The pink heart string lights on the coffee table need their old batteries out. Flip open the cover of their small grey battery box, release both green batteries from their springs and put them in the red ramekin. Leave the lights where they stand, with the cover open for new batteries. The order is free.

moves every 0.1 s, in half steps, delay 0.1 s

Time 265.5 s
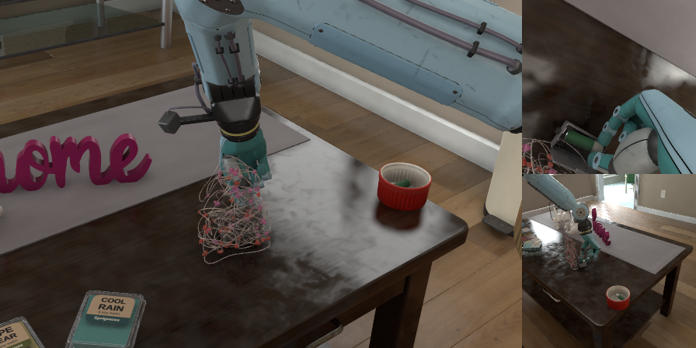C531 R507665491536584458482550585004t520526625i521547618m506543574r490540566l479539560e499546417

hold
hold
R502496500
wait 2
R502502500497500508500
R502506500494500513500
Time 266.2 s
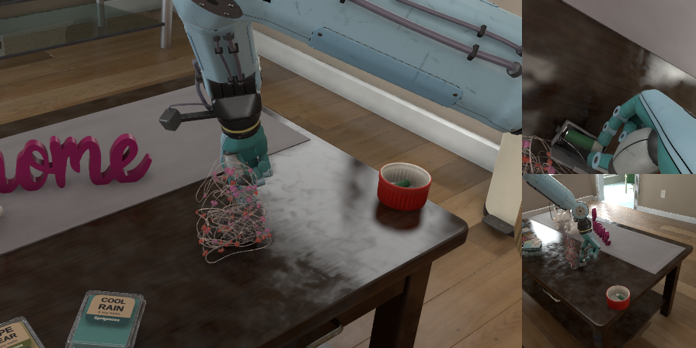C531 R508665491536584458482550585004t521526625i521547618m506543574r490540566l479539560e499546417

R504510501493500519500
R504514501491500523500
R506514503490500527500
R506516503490500527500
R506514503490500527500
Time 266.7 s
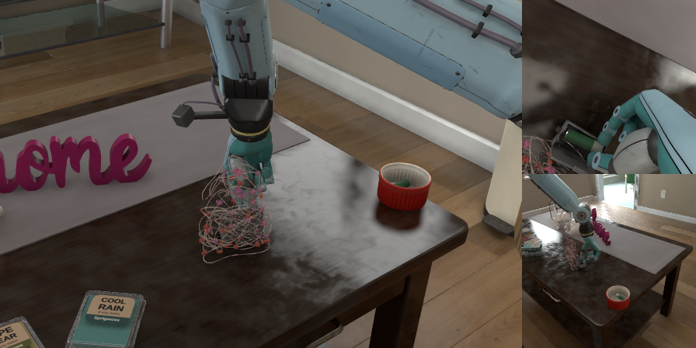C531 R508668491524585453475552582004t521526625i521547618m506543574r490540566l479539560e505539429

R504512501490500527500
R504508501493500525500
R504508501493500521500t498504499e542480564
R504508499496500516500t497506499
Rt496510498
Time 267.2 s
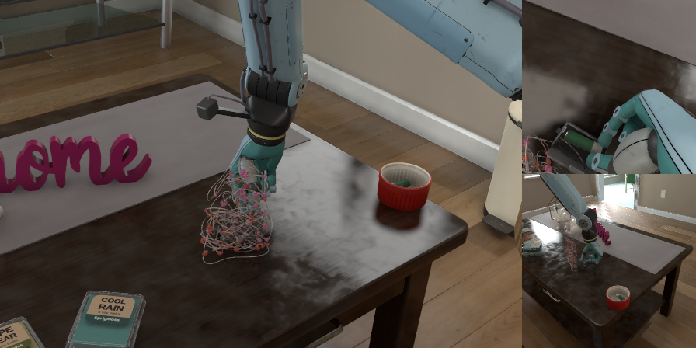C531 R508670491510585449466551579007t520522626i520544616m506543574r490540566l479539560e513535442

Rt497516498
R502500498t499521496
Rt500523495
Rt501525494
Rt505506498i500499500
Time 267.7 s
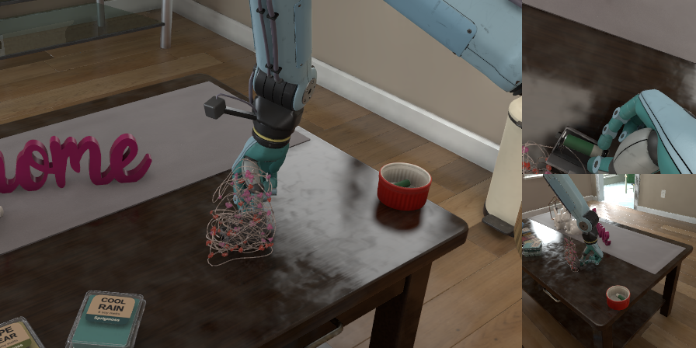C531 R508671491507585448465551578007t518521626i520542615m506543574r490540566l479539560e515534444

Rt509484498
Rt510481498
Rt509480498i500501500
Rt498493499i500501500
Rt494500500
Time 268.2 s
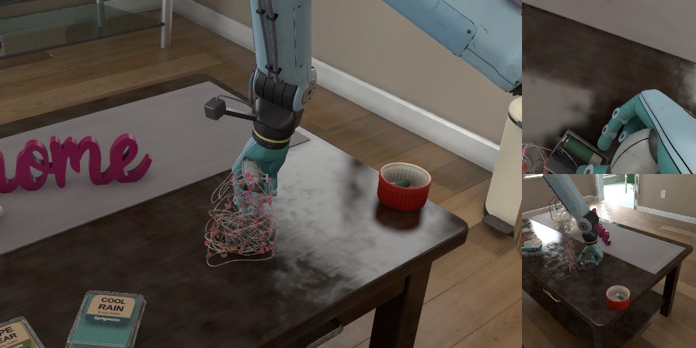C531 R508671491508585448465551579026t529501624i520542615m506543574r490540566l479539560e514534444

Rt493503500
Rt495502500
Rt497504500
Rt499505500
Rt500505500
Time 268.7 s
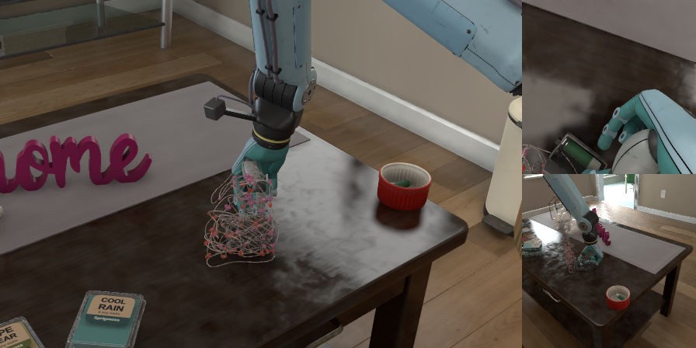C531 R508671491508585448465551579021t520507624i520542615m506543574r490540566l479539560e514534444

Rt500504500
Rt500506501
Rt499507501
Rt499509501
Ri500495496
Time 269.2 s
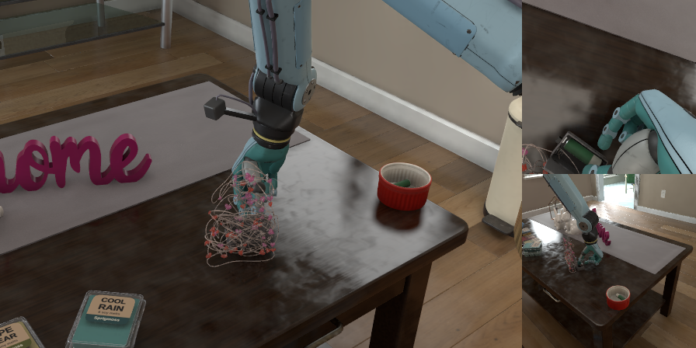C531 R508671491508585448465551578015t520513625i520542615m506543574r490540566l479539560e514534444

Rt499505501
Rt500497500i500496496
Rt501490500i500496496
Rt501484498i500497496
Rt501494499i500499499
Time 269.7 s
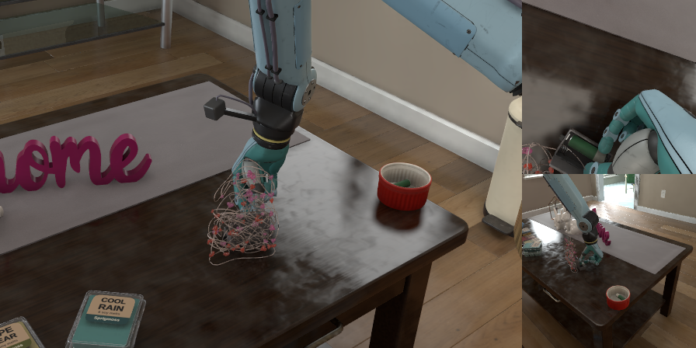C531 R508671491508585448465551579017t520507625i520535608m506543574r490540566l479539560e514534444

Rt500503499i500501501
hold
Rt500504500
Rt500502500
hold
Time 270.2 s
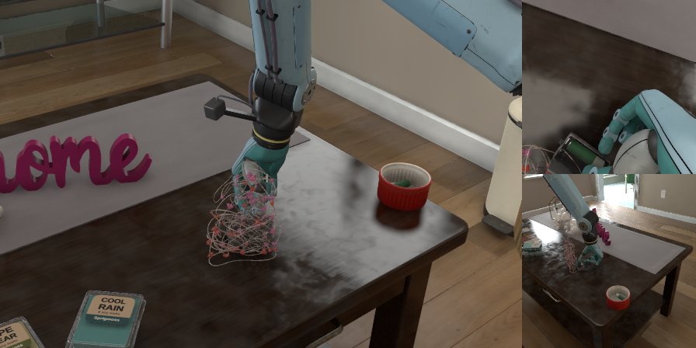C531 R508671491508585448465551579015t520510624i520536609m506543574r490540566l479539560e514534444

hold
R504496499500502500500t500501500
R508494497500504500500t500502500
R513496496500506500500t500501500
R515498494500508500500
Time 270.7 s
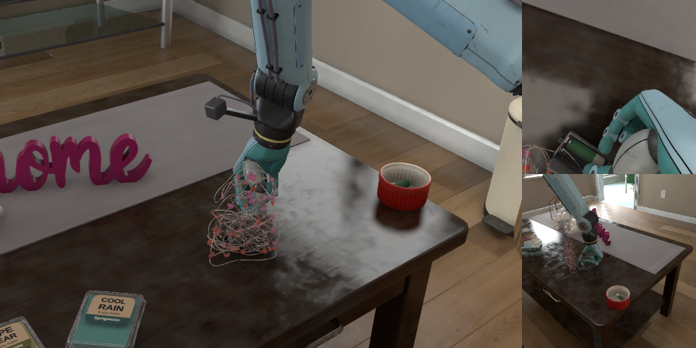C531 R509671491507585448466551579013t520512624i520536609m506543574r490540566l479539560e515534444

R513502496
R508506497
hold
hold
hold
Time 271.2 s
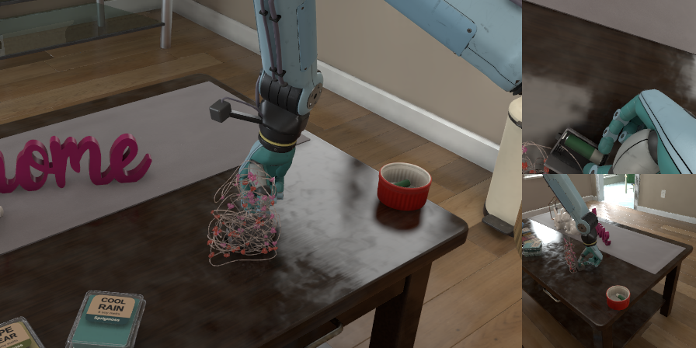C531 R510672490506585448468551580013t520512624i520536609m506543574r490540566l479539560e515534445

hold
Rt500509500
hold
Rt500508500
Rt499512499
Rt499517498
Rt501521497
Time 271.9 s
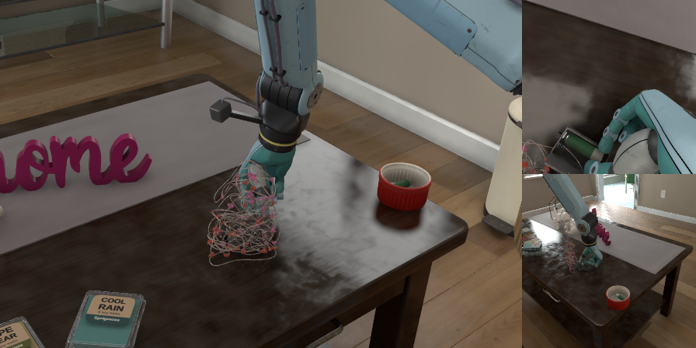C531 R510672490506585448468551580009t520516625i520537610m506543574r490540566l479539560e515534445

Rt502522497i499498500
Rt504522496i500497499
Rt504522496i499495498
hold
hold
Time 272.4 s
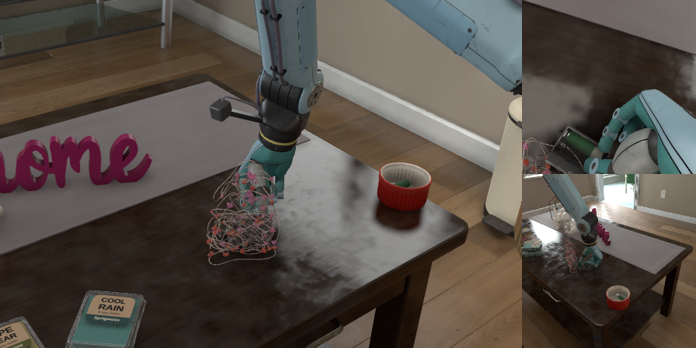C531 R510671490506585447468551580008t521518626i520538611m506543574r490540566l479539560e515534445

R500500498503500496500
R500498498503500490500
R499496496506500487500
R499496496506500485500
R496494497506500483500
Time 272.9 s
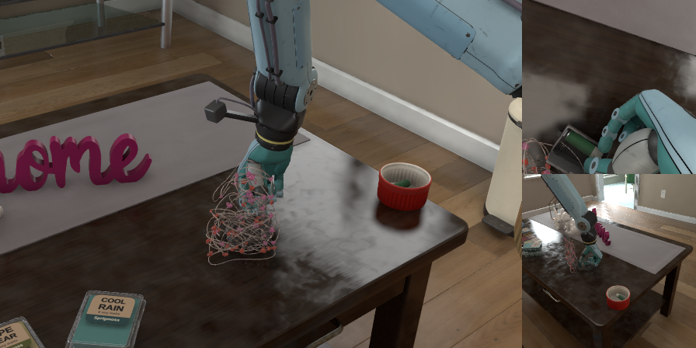C531 R510671490511585449471552581007t522518626i520538612m506543574r490540566l479539560e512535440

R496494497507500481500
R496494497507500481500
R498492498507500481500
R496492497507500481500
R496492497506500483500
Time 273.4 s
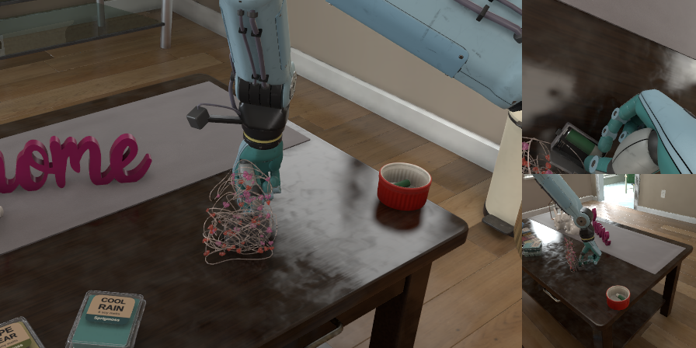C531 R510670490522585452478552583000t523526625i519535609m506543574r490540566l479539560e505540430

R496494497506500483500t495493500i500502500
R498494498506500483500
R496492497506500483500t497493500e476530452
R498488498506500485500
R500484498506500489500t501500500
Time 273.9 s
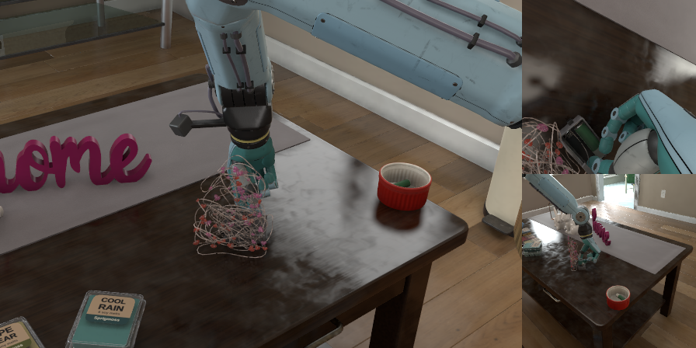C531 R509669490531584456484550585005t519520624i519537609m506543574r490540566l479539560e500546420

R504480499e490512470
R506478499e493508477
R506478501e494506481
Re496506487
hold
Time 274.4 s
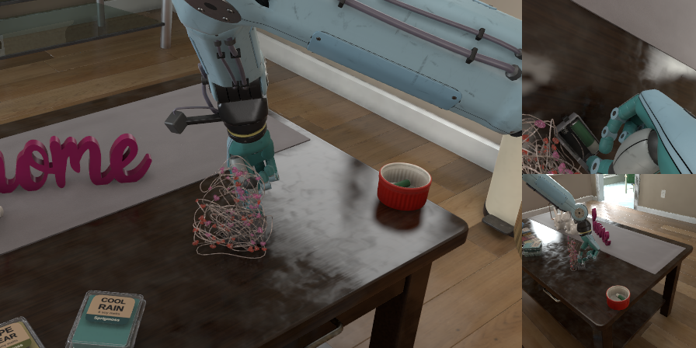C531 R510665490534584457485550586005t520520625i519537609m506543574r490540566l479539560e498548415

R502494498
hold
hold
hold
R502498502501504506500
R503498504502508512500
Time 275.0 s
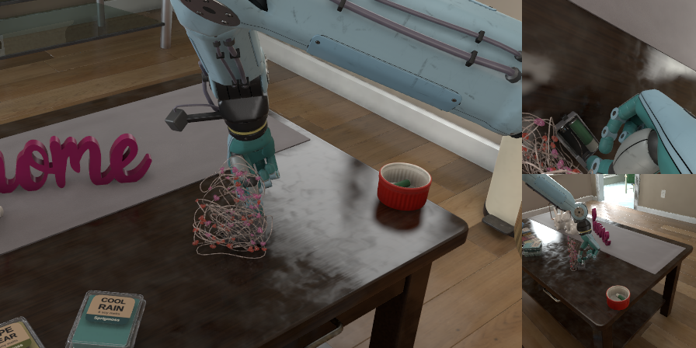C531 R510665490533584457485549586004t520520625i519537609m506543574r490540566l479539560e498547415

R507498509505514521500
R506498513508520527500
R508500515510524530500
R508498515510526532500
R510500515510526532500
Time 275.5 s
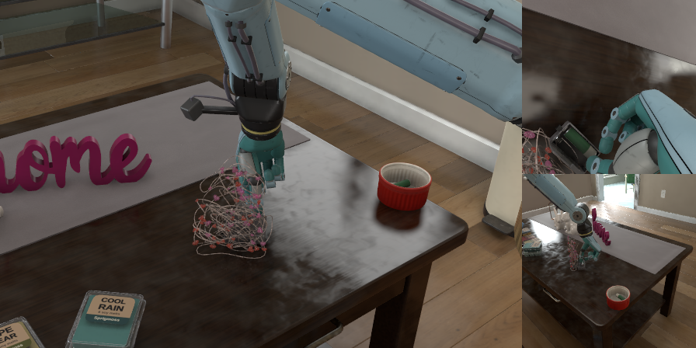C531 R510666492513590458489543590004t520520625i519537609m506543574r490540566l479539560e503539423

R510498513510524532500
R510498513510522528500
R509498511509518523500e527476538
hold
R504498503503506508500
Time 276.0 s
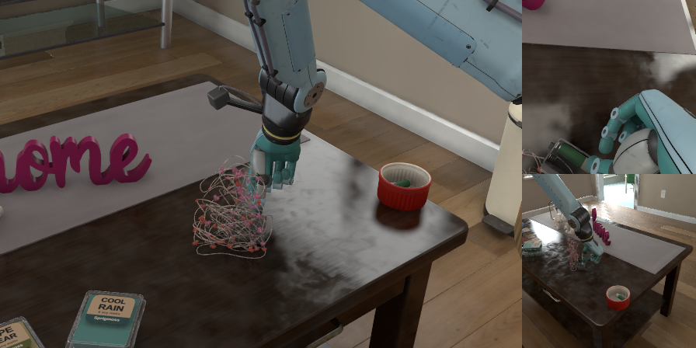C531 R510666495491593464494536593004t520520625i519537609m506543574r490540566l479539560e510533432

hold
hold
hold
hold
Rt500492500i501501502
Rt500491500
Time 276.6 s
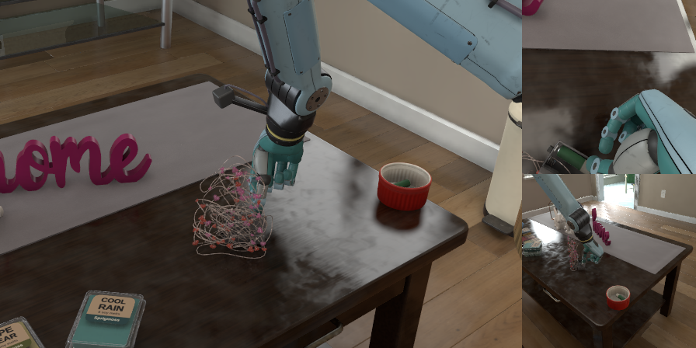C531 R511666495489593464495536593006t520519625i520537610m506543574r490540566l479539560e510532433

Ri500501502
hold
hold
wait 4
R503500492
R504504486
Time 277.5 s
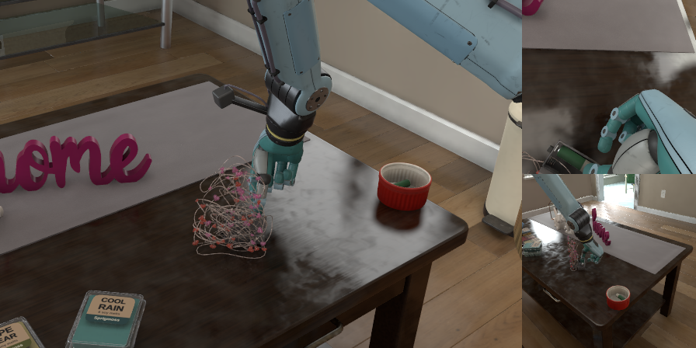C531 R511666495489593464495536593014t520512625i520538612m506543574r490540566l479539560e510532432

R503508478
R503512478
R502514482
R502516488
R503514494
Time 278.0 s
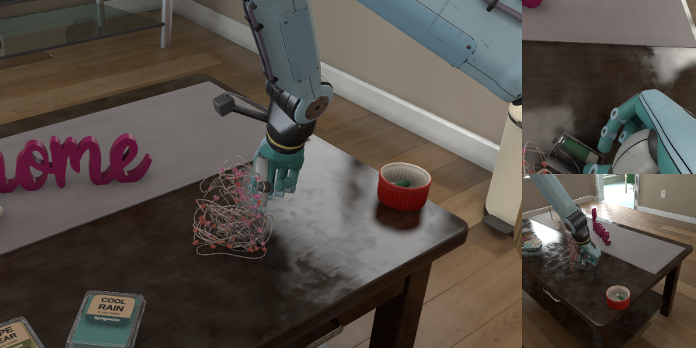C531 R511669492489593464495536593014t520512625i520538612m506543574r490540566l479539560e508534430

R503512496
hold
hold
Rt500499500
Rt500497501
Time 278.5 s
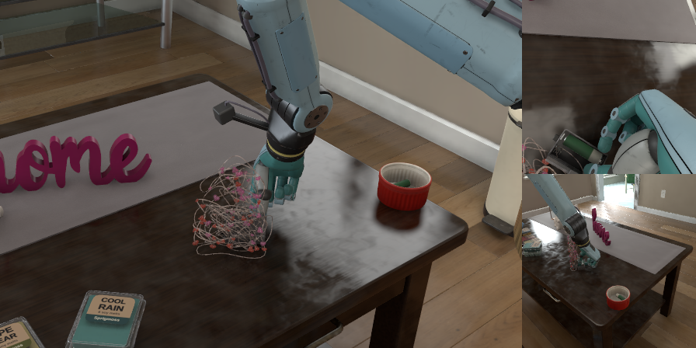C531 R511671491489593464495536593014t520511625i520538612m506543574r490540566l479539560e507536431

Rt500499501
hold
Rt499498500
R500498500t502509500
Rt502515500
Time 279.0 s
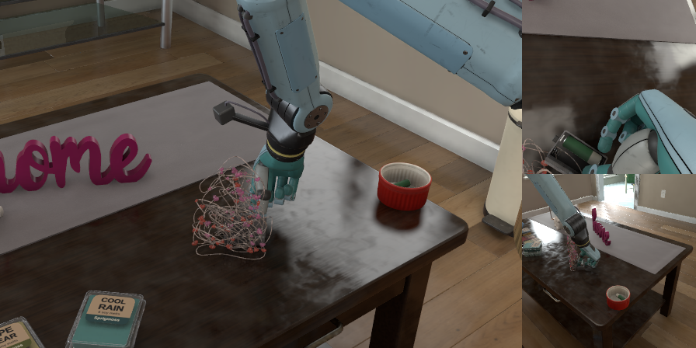C531 R511671491489593464495536593016t520510626i520538612m506543574r490540566l479539560e507536431

hold
Rt501509499
Ri500498499
Rt500508499i499497498
Ri500496497
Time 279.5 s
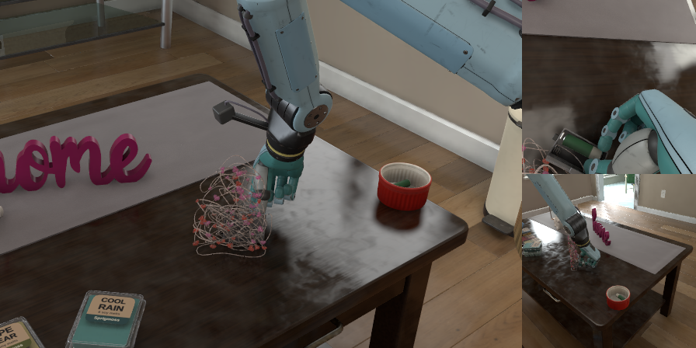C531 R511671492489593464495536593010t521517626i520539613m506543574r490540566l479539560e507536431

Ri500495496
Ri500494496
hold
hold
R500498498500496500500
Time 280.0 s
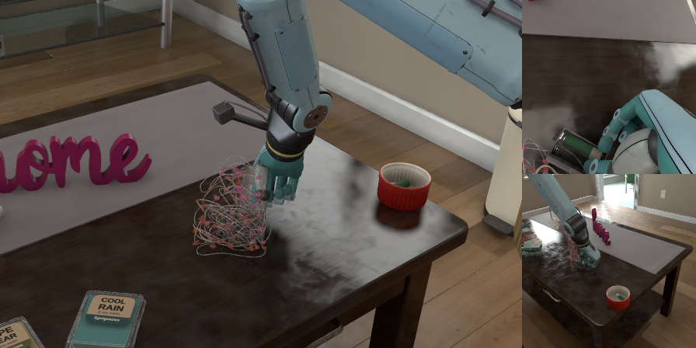C531 R511671492489593464495536593010t521516626i520538612m506543574r490540566l479539560e507536431

R500498498500494500500
R498496500500488500500
R496496499500482500500
R494496499500478500500
R494496499500474500500
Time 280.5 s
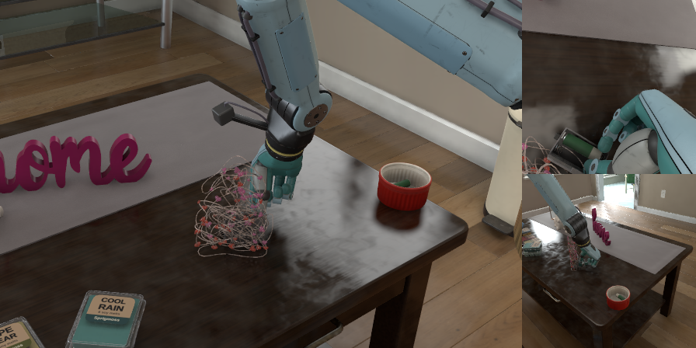C531 R510671491493593463487536592010t521516626i520538612m506543574r490540566l479539560e507537431

R494496499500474500500e493510495
R492496499500472500500
R492498499500472500500
R492498497500472502500
R492498497500474502500
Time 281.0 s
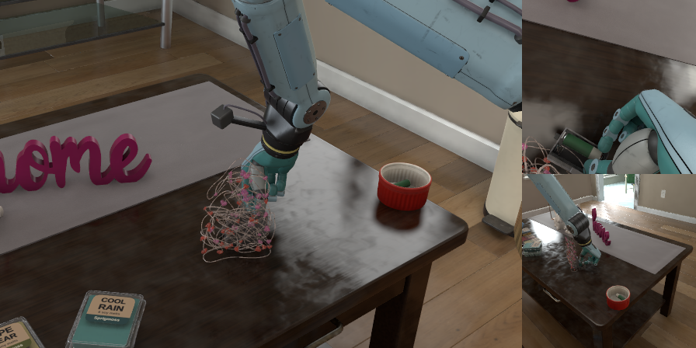C531 R509671491500593462470536588010t521516626i520538612m506543574r490540566l479539560e506539430

R494496497500476502500
R494496499500482500500
R496496499500486500500
hold
hold
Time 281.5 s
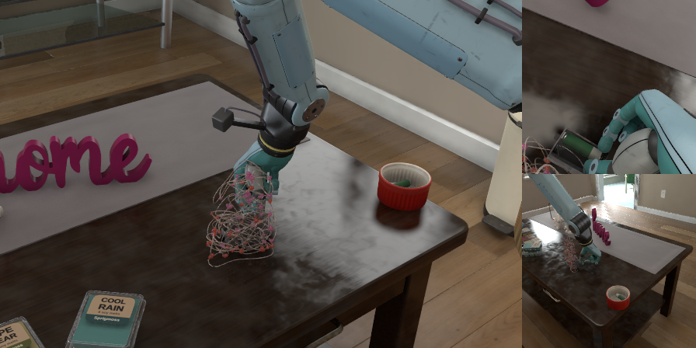C531 R508671491504593462459536584010t521516626i520538612m506543574r490540566l479539560e506539431

hold
hold
R500496498503500496500
R500492498505500491500
R499490496508500485500
R496488497508500483500
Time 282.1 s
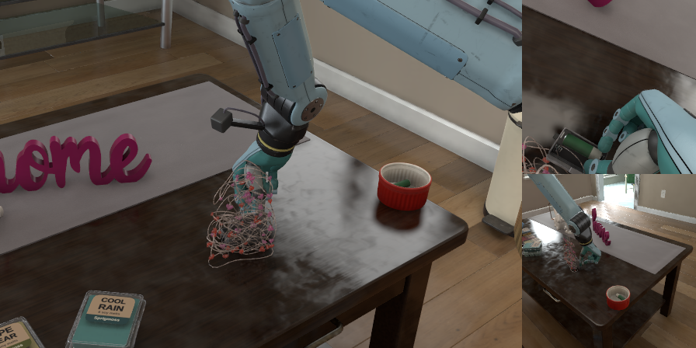C531 R508670491507593464459536584010t521516626i520538612m506543574r490540566l479539560e505539429

R496490497509500481500
R496490497509500481500
R498490498508500483500
R498488498508500485500
R498486500508500485500
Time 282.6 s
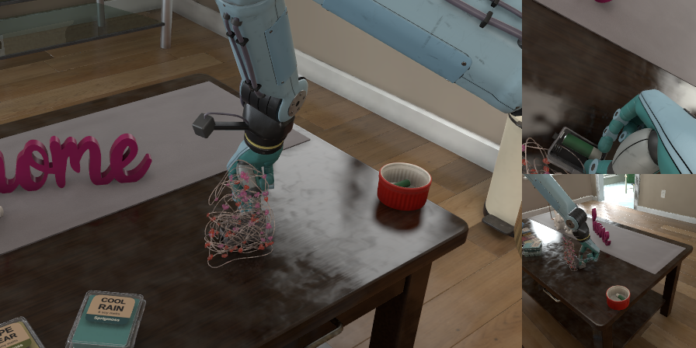C531 R507669491518593469464536586010t521516626i520538612m506543574r490540566l479539560e504538423

R500484502506500487500
R504482503
R506478503
R508478503
R508478503
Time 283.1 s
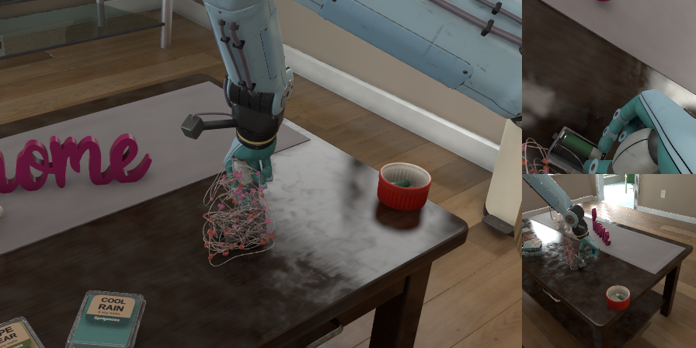C531 R508666491525593472466536587010t521516626i520538612m506543574r490540566l479539560e503538418

R506484501
hold
hold
hold
hold
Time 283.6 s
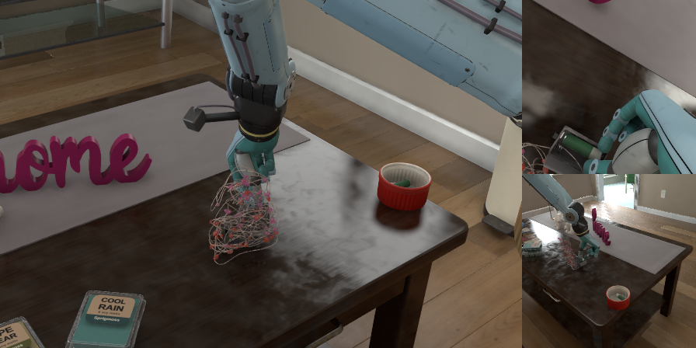C531 R508664492525593472466536587010t521516626i520538612m506543574r490540566l479539560e503537418

hold
R500502498
R498508498502500498500
R497512496503500496500
R497514496
R497512496503500492500
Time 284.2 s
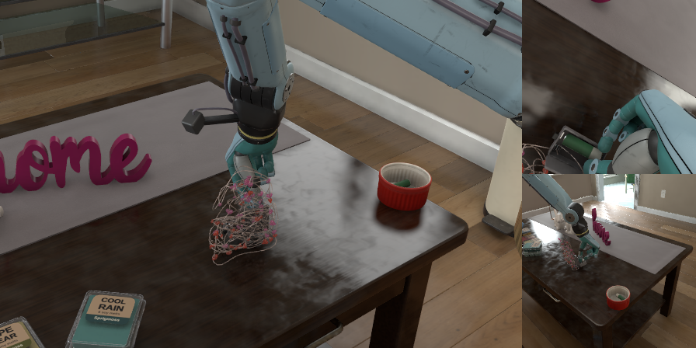C531 R508665491526593472467535587010t521516626i520538612m506543574r490540566l479539560e502539417

R497510496505500491500
R495508495506500487500
R495504495506500487500
hold
hold
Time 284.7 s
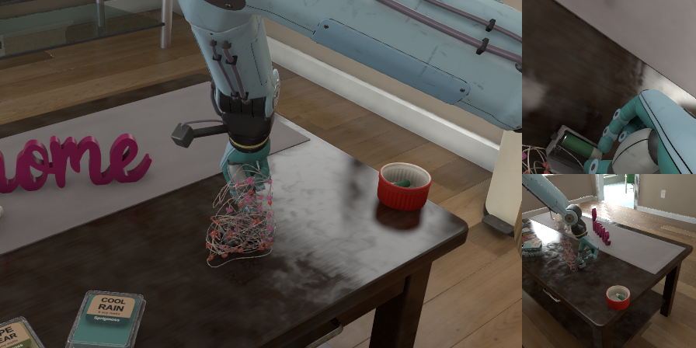C531 R507668491533591475469535588010t521516626i520538612m506543574r490540566l479539560e498545410

R502498500502500498500
hold
hold
hold
R502498498499500504500
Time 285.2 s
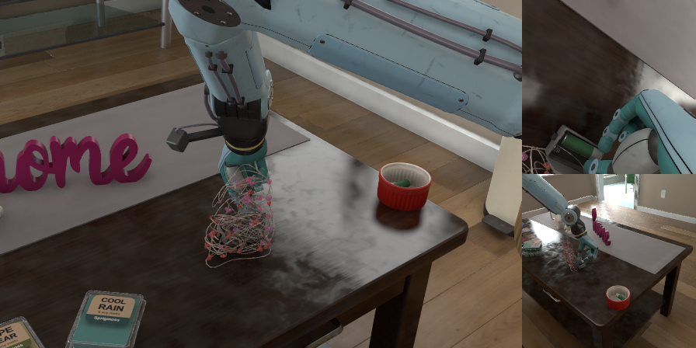C531 R507668491534591476470535589010t521516626i520538612m506543574r490540566l479539560e498546410

R502500498497500508500
R502502500494500515500
R504504501491500519500
R504502501489500525500
R504502501486500528500
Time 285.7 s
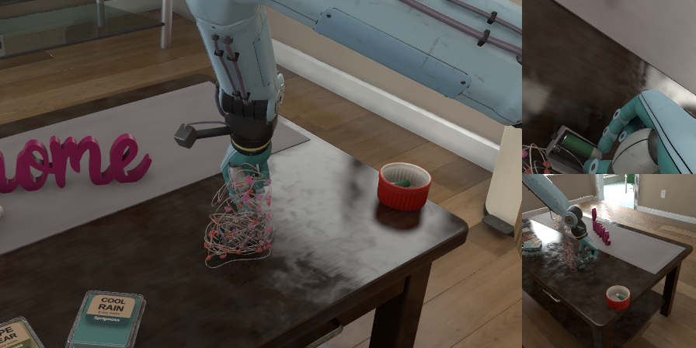C531 R507669491525593472466535587010t521516626i520538612m506543574r490540566l479539560e502540419

R504500501486500530500
R504500501486500532500
R504498503488500533500
R504498503488500533500
R504498503488500533500
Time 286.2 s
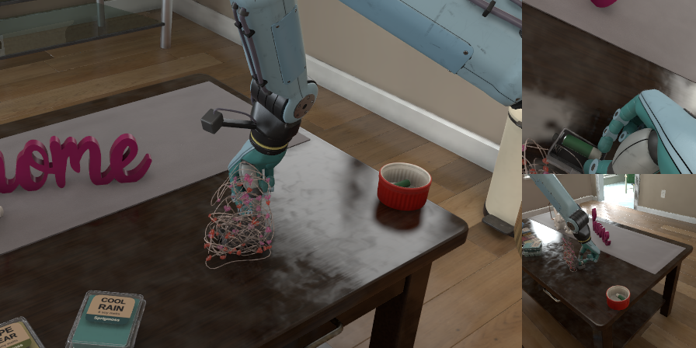C531 R507670490506593463459536584010t521516626i520538612m506543574r490540566l479539560e508536432

R502498502488500531500
R502498500488500527500
R502498500491500519500
R502496500494500511500
hold
